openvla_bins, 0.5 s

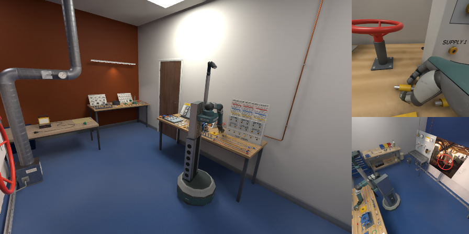R 750 260 2476, -19 60 78, 97 0 24, 13, tips 15 27 124, 15 67 125, 6 44 74. Base. Camera 1711, 5 -96 -28

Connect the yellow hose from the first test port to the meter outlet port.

128 132 129 128 128 128 19 128 133 127 129 122 127 128 128 127 128 128 128
